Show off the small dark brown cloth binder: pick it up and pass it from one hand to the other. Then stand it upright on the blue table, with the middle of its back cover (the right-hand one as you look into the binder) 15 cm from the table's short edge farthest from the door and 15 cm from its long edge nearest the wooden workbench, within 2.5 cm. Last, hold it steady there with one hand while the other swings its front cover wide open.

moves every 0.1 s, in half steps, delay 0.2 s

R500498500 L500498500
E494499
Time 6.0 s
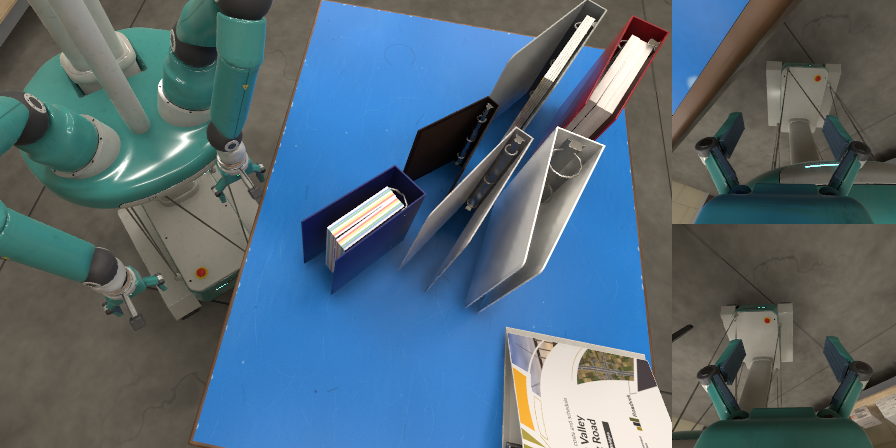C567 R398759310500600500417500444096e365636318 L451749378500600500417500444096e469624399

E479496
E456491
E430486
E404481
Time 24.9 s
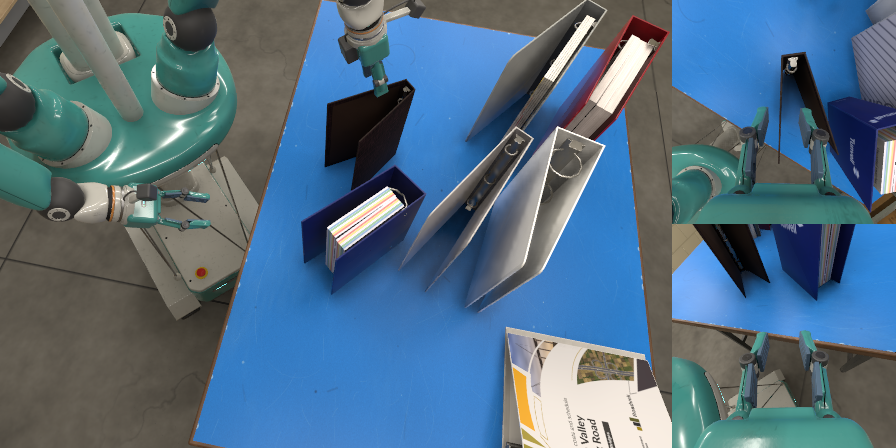C567 R443697337583552518510518402040e356606337 L526666395524596510540500408040e464599442

L511560504500502500500
L511558504
L510548505
L505532503
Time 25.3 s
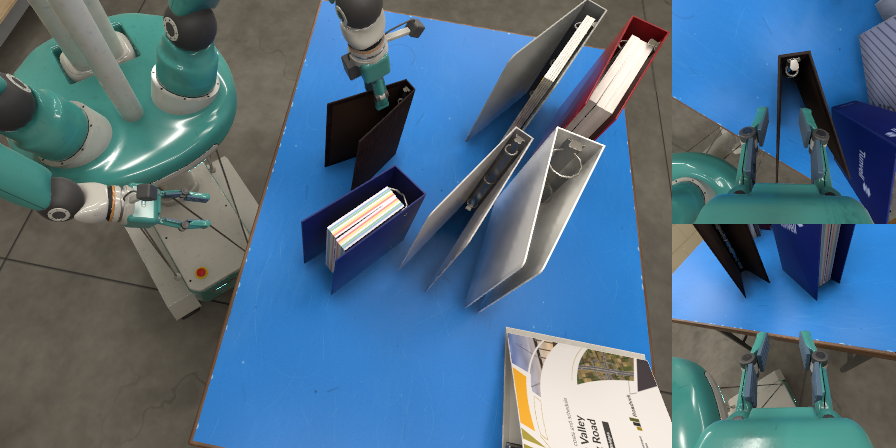C567 R443697337583552518510518402040e356606337 L528677395524597510539500408040e467600440

L501516502
L501504502
hold
hold
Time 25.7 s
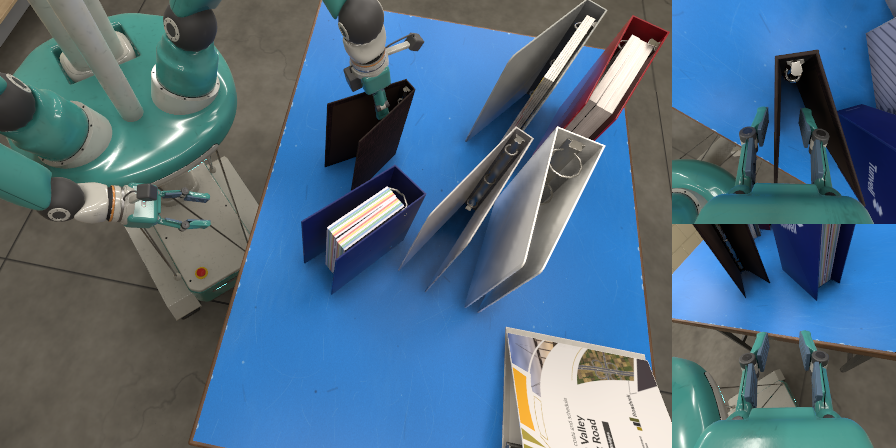C567 R443697337583552518510518402040e356606337 L529684395524597510539500408040e469601439

L498496501500500500460
hold
hold
hold
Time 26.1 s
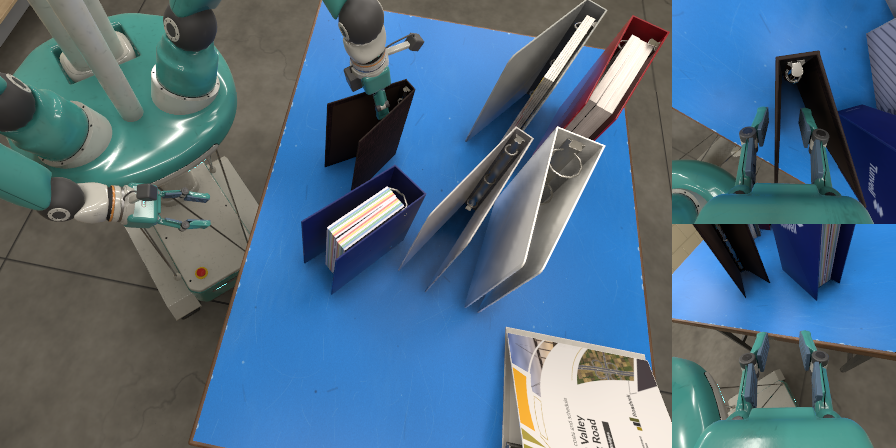C567 R443697337583552518510518402040e356606337 L529684396524597510539500408037e470601439

hold
L500498500
hold
hold
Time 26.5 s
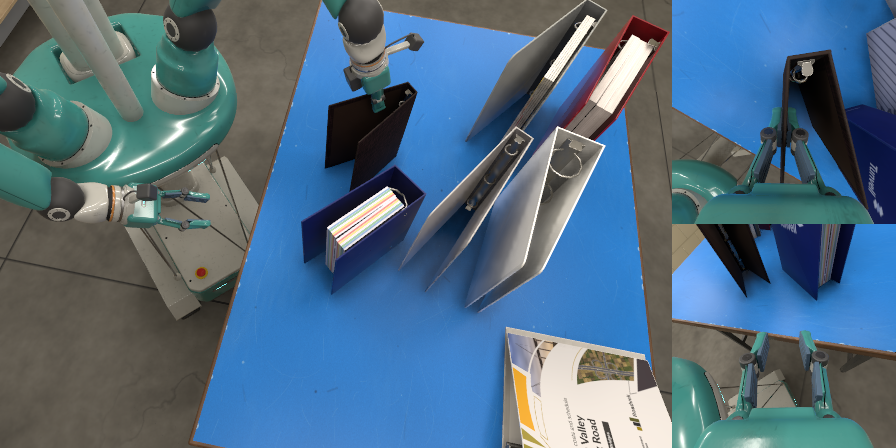C567 R443697337583552518510518402040e356606337 L529684396524597510539500408003e469601439

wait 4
L501498502
hold
hold
R509490508499496496500 L500490503
R523480517498492491500 L497478500
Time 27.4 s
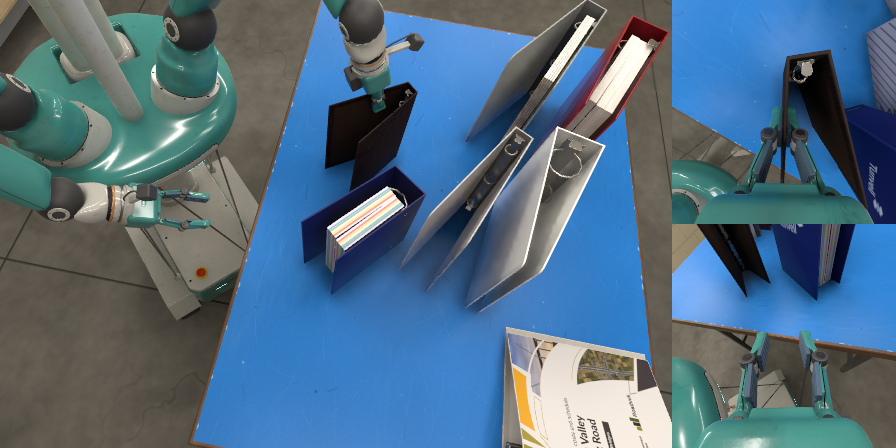C567 R443697337583552518510518402040e356606337 L529684396524597510539500408002e470601439

R537466531495486485500 L484464490
R548456543493482480500 L465458480499498498500
R550452549492478478500 L436456465
R548450553493478477500 L414458452500498500500
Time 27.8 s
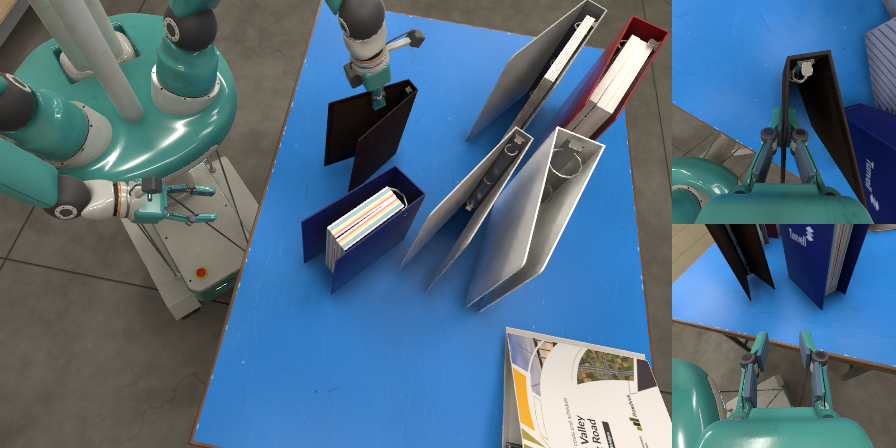C567 R448693341585547522516516403040e358605337 L528680395524597510539500408002e468601439

R545448556493478477500 L404462443500496500500
R542450556495480478500 L402468444498494501500
R533458551497482481500 L417476452498496501500
R524468540497486484500 L436482462498496501500
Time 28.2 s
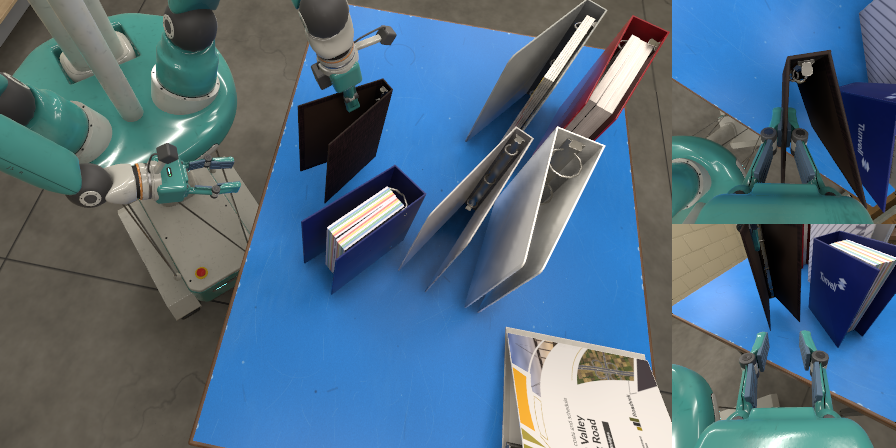C567 R458683352588535534534506406040e364605340 L512672385524596511541500409002e463598440

R514480522498492491500 L462490477
R505490509 L485494492
hold
hold
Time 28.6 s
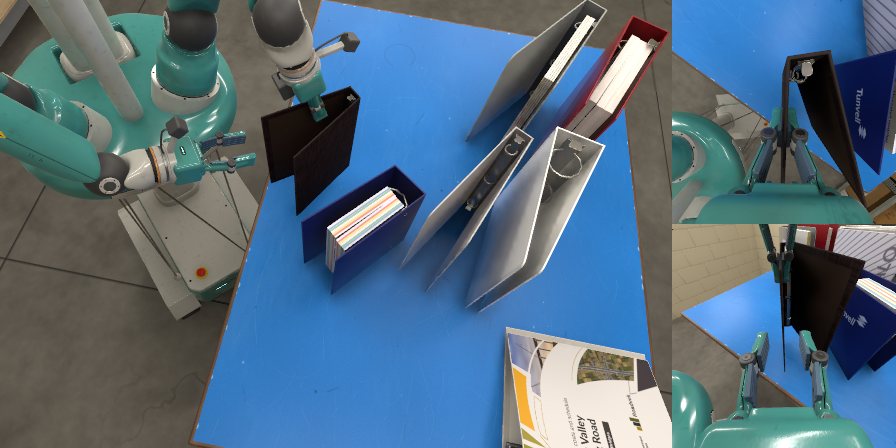C567 R464676360587527542543500410040e368605342 L498669377523597511544500410002e461597437

hold
hold
hold
L498496501
R498496501
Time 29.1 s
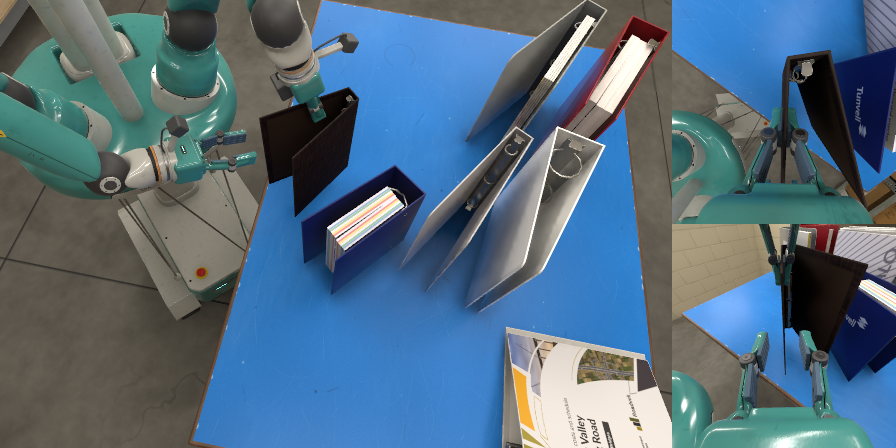C567 R464676361587526542543500410040e368605342 L498669377523597511544500410002e461597437

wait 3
R516502510
R534506515
R551512522
R559516526
